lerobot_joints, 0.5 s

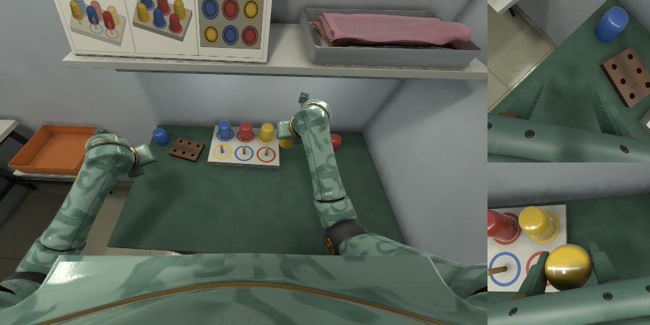R joints 24 -1 -13 102 35 -110 43, 540 -157 118, 50 4 -86, 11 -99 2, 52. L joints 6 32 -12 127 51 -122 94, 418 331 119, 44 24 -87, 49 -87 1, 70. Torso joints 383. Base. Head 0 58. Camera 120 0 605, 53 0 -85, 0 -100 0
{"right_j1.pos": 24.2, "right_j2.pos": -0.9, "right_j3.pos": -13.2, "right_j4.pos": 101.6, "right_j5.pos": 34.6, "right_j6.pos": -110.4, "right_j7.pos": 42.8, "right_grip.pos": 48, "left_j1.pos": 6.0, "left_j2.pos": 31.8, "left_j3.pos": -11.5, "left_j4.pos": 126.6, "left_j5.pos": 51.4, "left_j6.pos": -121.6, "left_j7.pos": 93.6, "left_grip.pos": 64, "t1.pos": 382.9, "forward.pos": 0.0, "left.pos": 0.0, "turn_left.pos": 0.0, "pan.pos": 0.0, "tilt.pos": 58.0}

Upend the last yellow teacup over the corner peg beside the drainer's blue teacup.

{"right_j1.pos": 25.2, "right_j2.pos": -6.1, "right_j3.pos": -21.3, "right_j4.pos": 98.9, "right_j5.pos": 31.3, "right_j6.pos": -109.7, "right_j7.pos": 44.9, "right_grip.pos": 44, "left_j1.pos": 6.0, "left_j2.pos": 31.8, "left_j3.pos": -11.5, "left_j4.pos": 126.6, "left_j5.pos": 51.5, "left_j6.pos": -121.6, "left_j7.pos": 93.6, "left_grip.pos": 64, "t1.pos": 382.7, "forward.pos": -0.1, "left.pos": 0.1, "turn_left.pos": 0.0, "pan.pos": 0.0, "tilt.pos": 58.0}
